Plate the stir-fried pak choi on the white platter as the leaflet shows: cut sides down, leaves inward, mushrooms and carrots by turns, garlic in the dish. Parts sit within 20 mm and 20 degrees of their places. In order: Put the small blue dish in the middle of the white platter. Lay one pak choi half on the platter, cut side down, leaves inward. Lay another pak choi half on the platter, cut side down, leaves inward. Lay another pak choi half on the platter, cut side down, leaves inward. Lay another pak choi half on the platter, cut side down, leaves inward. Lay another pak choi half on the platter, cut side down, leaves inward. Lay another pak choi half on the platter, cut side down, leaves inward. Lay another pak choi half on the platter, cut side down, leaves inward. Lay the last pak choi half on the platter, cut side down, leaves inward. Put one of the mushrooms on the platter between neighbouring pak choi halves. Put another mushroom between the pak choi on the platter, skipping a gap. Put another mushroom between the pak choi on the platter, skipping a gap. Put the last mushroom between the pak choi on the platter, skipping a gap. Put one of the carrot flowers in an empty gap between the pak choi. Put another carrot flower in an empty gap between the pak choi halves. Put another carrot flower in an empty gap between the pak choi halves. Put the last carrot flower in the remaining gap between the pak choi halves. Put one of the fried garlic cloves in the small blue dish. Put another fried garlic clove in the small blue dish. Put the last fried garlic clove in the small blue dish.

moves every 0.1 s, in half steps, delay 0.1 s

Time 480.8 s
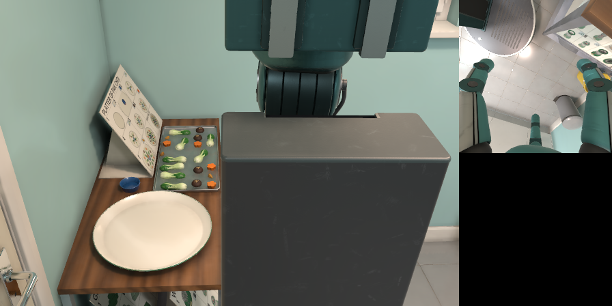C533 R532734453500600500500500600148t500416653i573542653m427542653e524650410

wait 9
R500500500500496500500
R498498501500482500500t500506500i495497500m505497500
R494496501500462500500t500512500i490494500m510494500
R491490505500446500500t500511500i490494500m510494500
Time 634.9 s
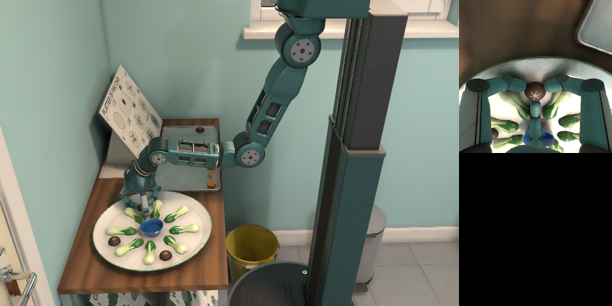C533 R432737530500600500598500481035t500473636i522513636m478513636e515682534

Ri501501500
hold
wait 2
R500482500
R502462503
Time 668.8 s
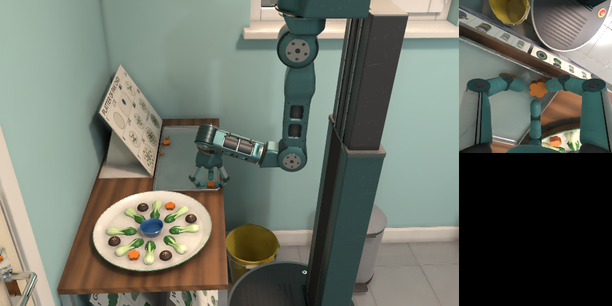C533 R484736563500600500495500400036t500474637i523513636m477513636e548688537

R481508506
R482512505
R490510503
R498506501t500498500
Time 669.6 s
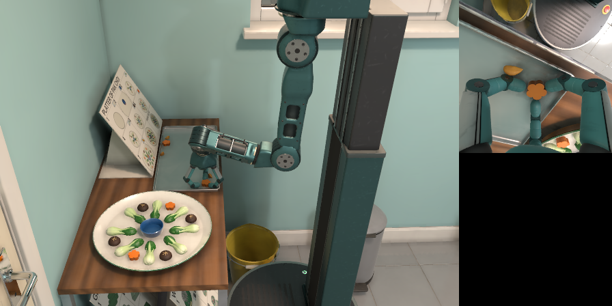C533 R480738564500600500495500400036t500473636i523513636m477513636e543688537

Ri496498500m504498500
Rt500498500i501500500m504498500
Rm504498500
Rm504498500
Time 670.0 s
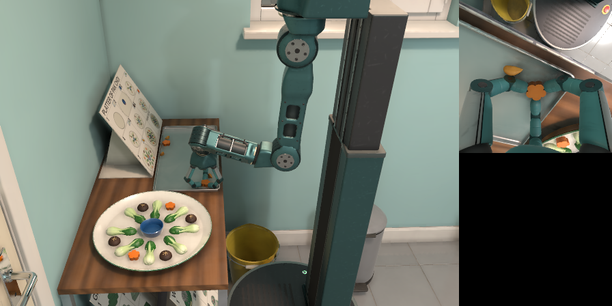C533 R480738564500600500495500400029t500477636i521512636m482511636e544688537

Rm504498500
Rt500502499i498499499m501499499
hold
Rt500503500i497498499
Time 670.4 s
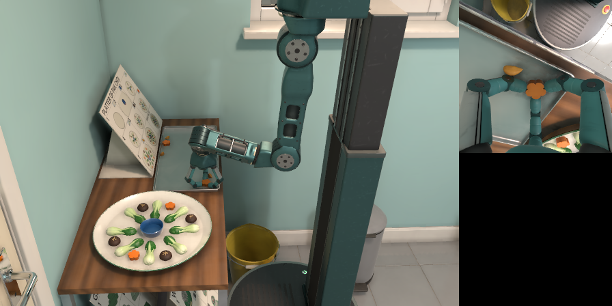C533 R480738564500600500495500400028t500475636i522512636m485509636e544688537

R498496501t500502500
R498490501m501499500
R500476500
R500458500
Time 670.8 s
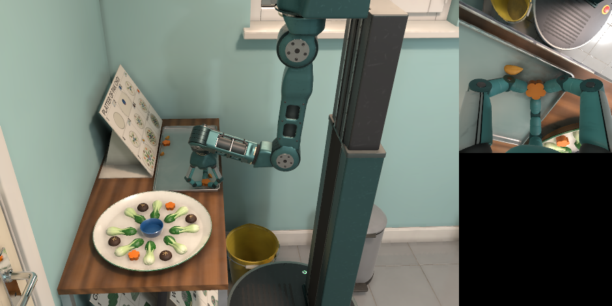C533 R479737564500600500495500400027t500477636i521512636m484509636e543688537

R500444500
R500434500
R499446498
R500474500
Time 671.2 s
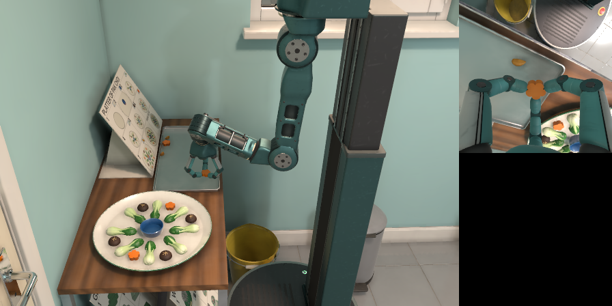C533 R480726564500600500495500400027t500477636i521512636m485509636e541688538

hold
hold
hold
R475500480500492500500
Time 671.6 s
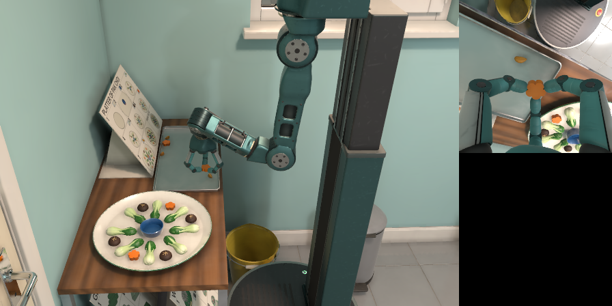C533 R480722564500600500495500400027t500477636i521512636m485509636e540688538

R448500461500482500500
R427500445500476500500
R415500436500474500500
R412500430500476500500
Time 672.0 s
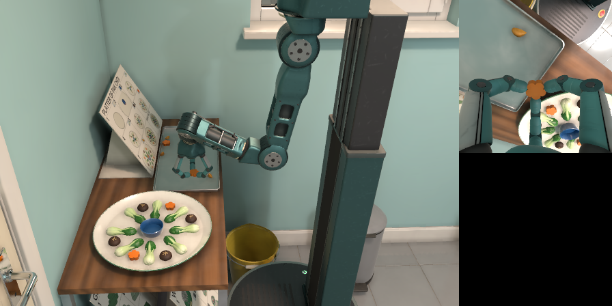C533 R468722555500600501509501400027t500477636i521512636m485509636e533687537

R413500432498478501500
R413500432498482501500
R410500431498484501500
R410500431498486501500i498500499
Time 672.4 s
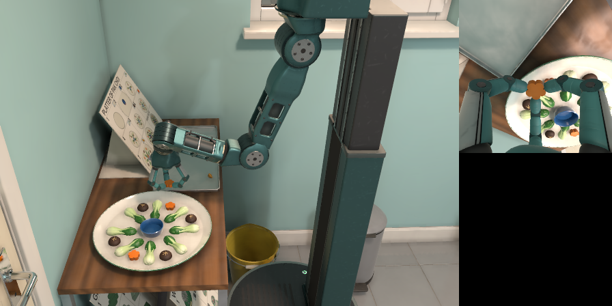C533 R449723540501600501524501403027t500477636i521512636m485509636e517683533

R411498433498486501500i498500499
R413498432499488503500i498500499
R413500432499490503500i498500499
R418510436498492501500i497500500
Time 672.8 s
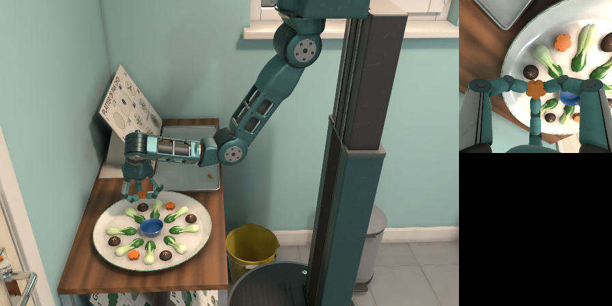C533 R430723525501600500533500406027t500477636i521512636m485509636e500675526

R426520443500494500500i497500500
R448536461
R471550477499498503500i497500499
R489550493
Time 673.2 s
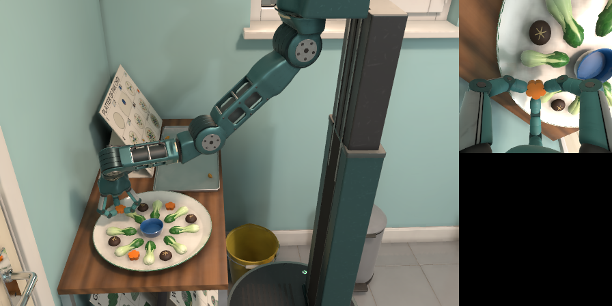C533 R416729514501600501537500407027t500477636i521512637m485509636e485660518

R497536499
R499520503
R501512502i498500499
R500506500t500501500i499500500
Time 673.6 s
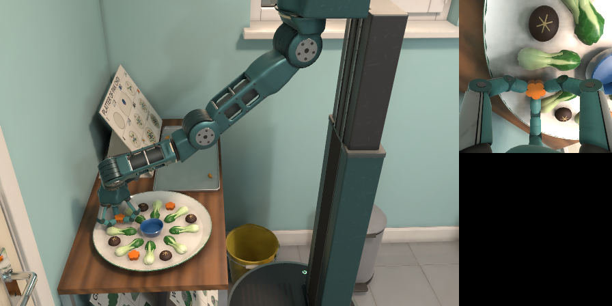C533 R415735513500600500537500407027t500477636i521512637m485509636e481655516

Rt500499500i501500500m499500500
Rm499501500
Rt500498500i502501500m498501500
Rt500497500i502501500m497502500
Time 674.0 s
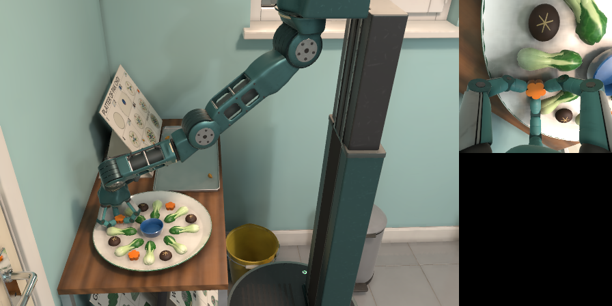C533 R415736513500600500537500407029t500476636i522513637m484509636e480655516

Rt500497500i503502500m497502500
Rt500499500i501501500m494503500
Rt500499500
hold
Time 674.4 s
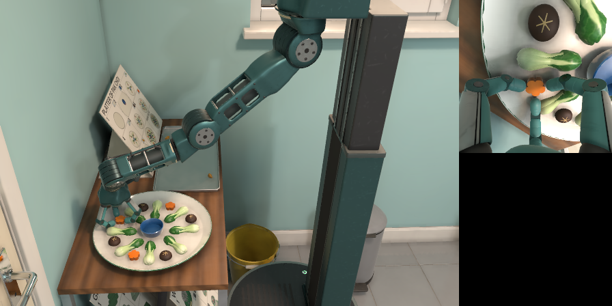C533 R415736513500600500537500407036t500473636i524514637m479512636e480655516

hold
hold
R499486503
R500470504
R507450517
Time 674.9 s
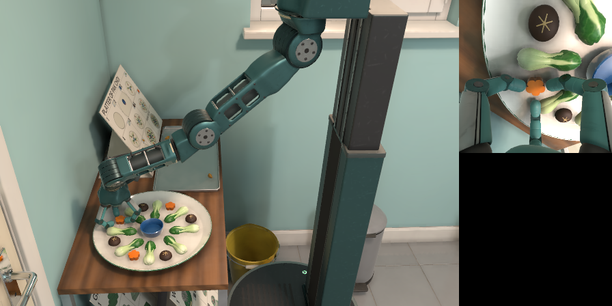C533 R415735513500600500537500407037t500473636i524514637m477513636e481656516

R515438535t500501500i499499499
R529450564500498500500
R539474588
R544492602501496497500
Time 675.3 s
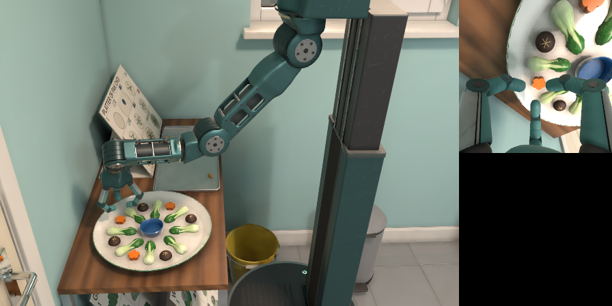C533 R418723521499600500538500407037t500474636i523513636m477513636e489665522

R543500604
R543502604500498500500
R540500604
R537500605
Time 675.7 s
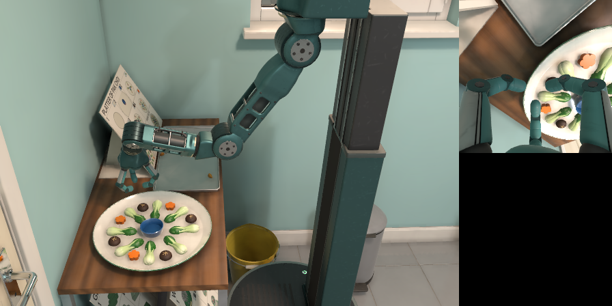C533 R427722543500600500540500408036t500474636i523513636m477513636e499675533

R534500607
R529502608
R525500608502498499500
R520500608
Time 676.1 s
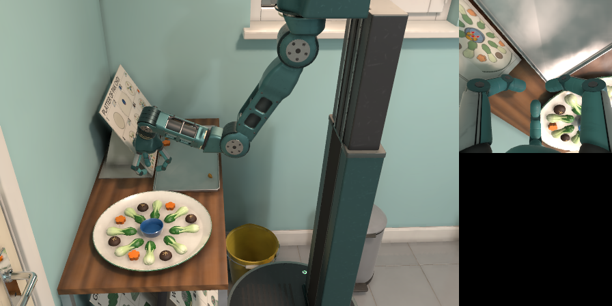C533 R434722566500600500540500408036t500474636i523513636m477513636e506678542

R514500609
R509500610501498502500
R508500611
R506500612502496499500
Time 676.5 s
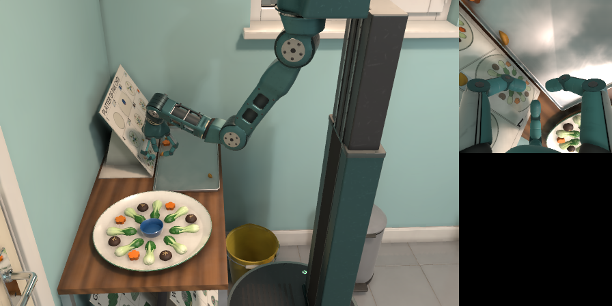C533 R438723590500600500541500409036t500474636i523513636m477513636e506677552

R503502611502496499500
R503504611501496502500
R502506609501496502500
R502506596501496502500
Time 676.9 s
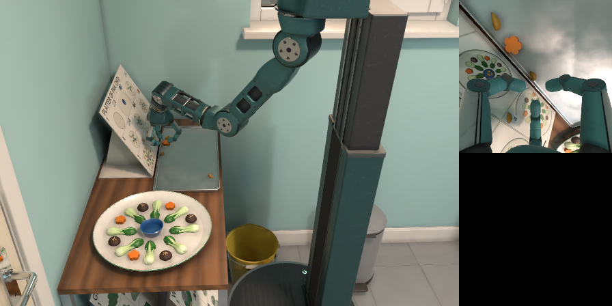C533 R438723614500600500544500410036t500474636i523513636m477513636e502671564

R502506577501496502500
R502504545
hold
hold
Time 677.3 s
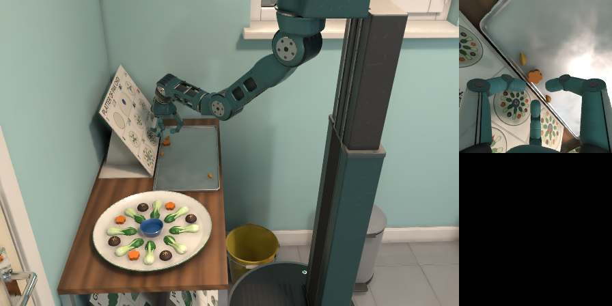C533 R439725631500600499546499411036t500474636i523513636m477513636e498664574

R499500498
hold
hold
R502526499500482500500
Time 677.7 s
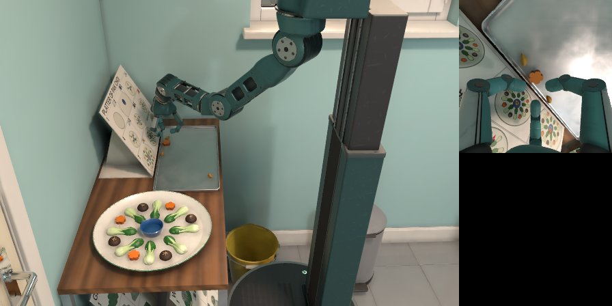C533 R439725631500600500546500411036t500474636i523513636m477513636e498664574

R505550497500468500500
R505552497500476500500
R501536502
R499524503
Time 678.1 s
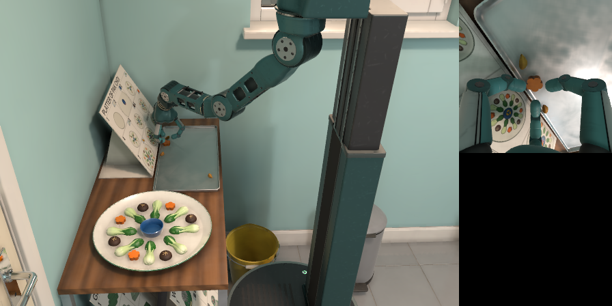C533 R439732631500600500559500419036t500474636i523513636m477513636e500665575

R502516499
R507510496
R513508495
R516510496
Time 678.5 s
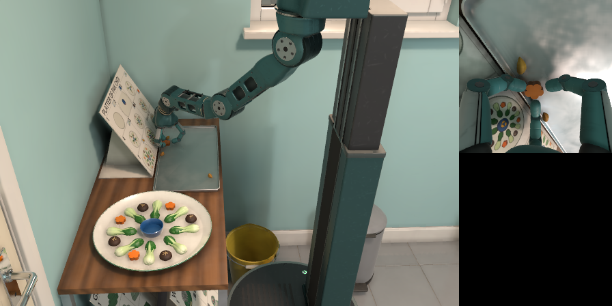C533 R440736631500600500559500420036t500474636i523513636m477513636e500665575

R516510496
R511508496
Rt500502500i498499500m502499500
Rt500504500i496498500m504498500
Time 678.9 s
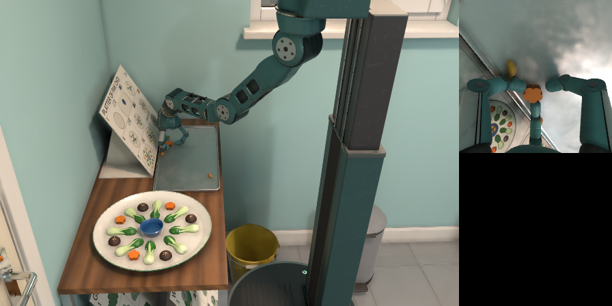C533 R443738630500600500559500420036t500474636i523513636m477513636e503668573

hold
Rt500504500i496498500m504498500
Rt500498500i496498500m500500501
Rt500499499i499499499m501499499
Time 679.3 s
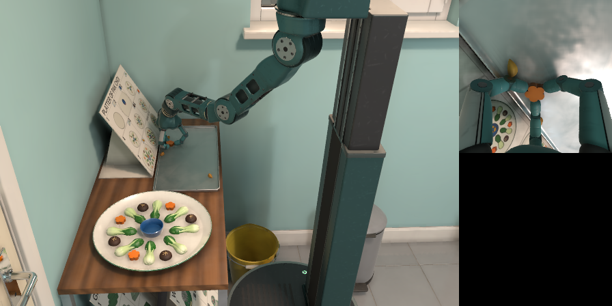C533 R443738630500600500559500419029t500477636i520511636m480512636e503668573

R500502500t500500499m502499499
Rt500503499i499499499
R500500500
R500492500t500502500
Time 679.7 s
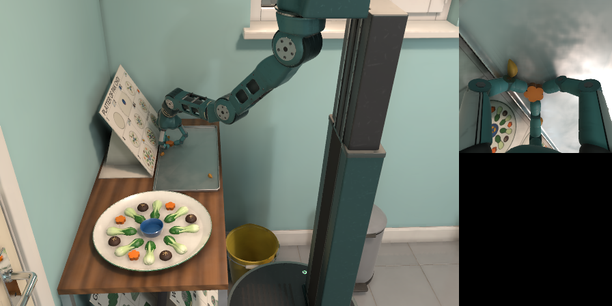C533 R443738630500600500559500419028t500477636i519511636m481511636e503668573

R500484500
R500468500m502498499
R502452499m502498499
R500438500
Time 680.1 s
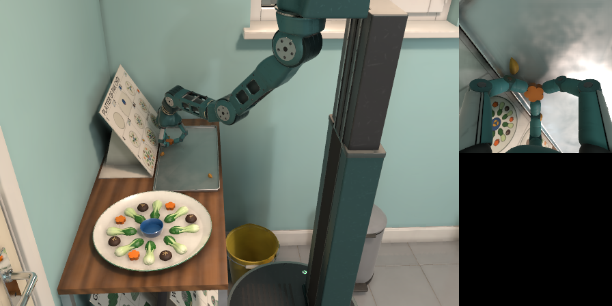C533 R443734630500600500559500419028t500477636i519511636m481511636e503668573

R500436500
R500458500
R500486500
hold
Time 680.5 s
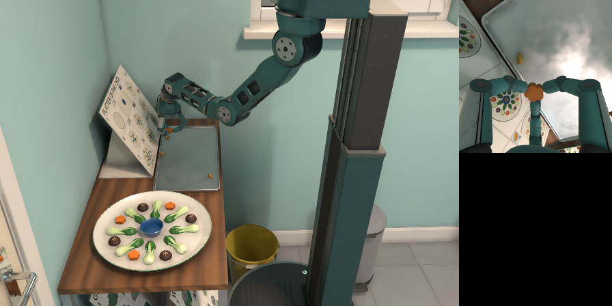C533 R443723630499600500559501419028t500477636i519511636m481511636e504669572

hold
R503500489510510510500
R506500474520522523500
R511500455521534532500
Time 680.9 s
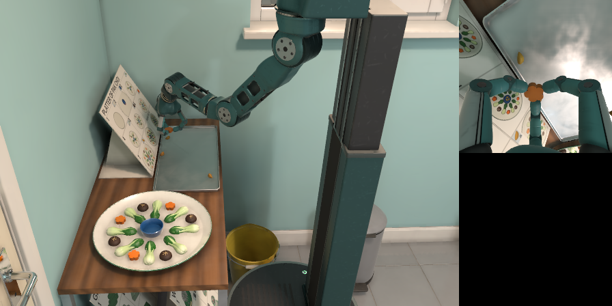C533 R443723630497600503557504418028t500477636i519511636m481511636e505671571

R515498445519544537500i499499500m501498500
R515498441516548539500i500499500m501498500
R514498439509548541500i500499500m501498499
R513498438501548543500
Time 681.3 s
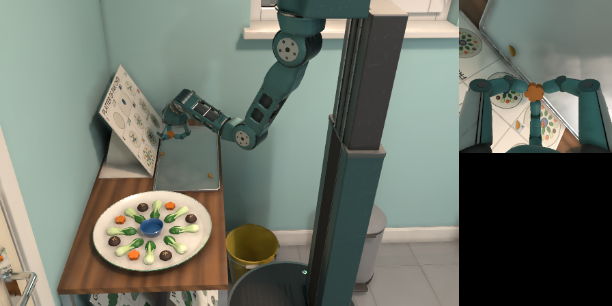C533 R445722619475594521526528407028t500477636i519511636m481511637e519682555

R515496437495548544500
R515494434491548544500
R514494432485546546500t500502499i499498499m501498499
R515492429478544547500i499498499m501498499
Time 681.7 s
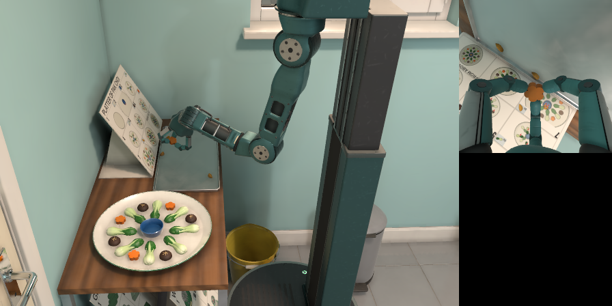C533 R448721606455583532482527405028t500477636i519511636m481511636e531687544

R515492429473544545500i499498499m501498499
R515492429467542544500i500498499m501498499
R514494428462538542500i500498500m501498500
R515494425457536541500i500498500m501498500
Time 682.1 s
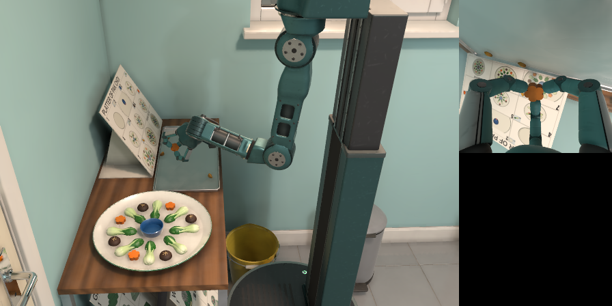C533 R451718591439571535448497415028t500477636i519511636m481511636e540688539

R515494425453534538500i500498500m501498499
R515494425448530534500
R515496425444528532500
R514498423441528526500
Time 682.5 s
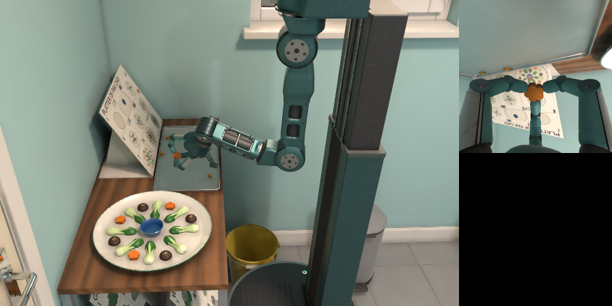C533 R455717574428563530435455439028t500477636i519511636m481511636e548688537

R514500423438526521500
R511500422438526517500i499498499m501498499
R513502421435524512500i499498499m501498499
R513504421434524505500i499498499m501498499
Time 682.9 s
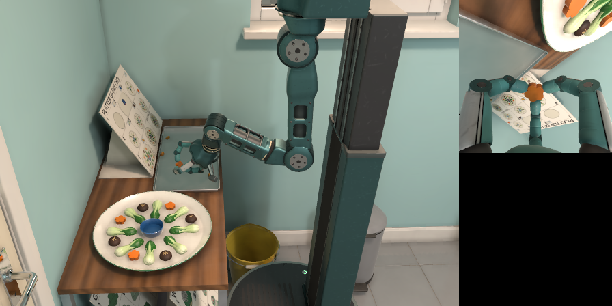C533 R458716558423561520436426479028t500477636i519511636m481511636e553688536

R514506423436524500500i500498499m501498499
R513508421436524493500
R512508420435526486500
R510508421438528480500i500498500m501498499
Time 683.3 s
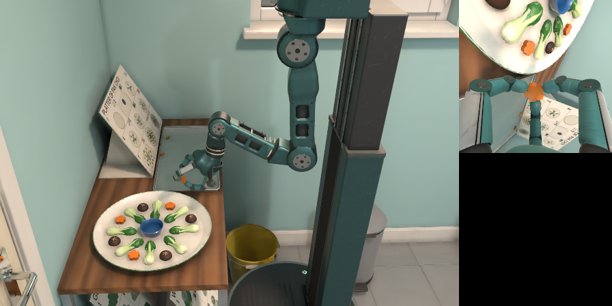C533 R462718541426567505436428527028t500477636i519511636m481511636e555687536

R510508421442530475500
R510508421448532470500
R510508421454536464500
R508506422460538458500
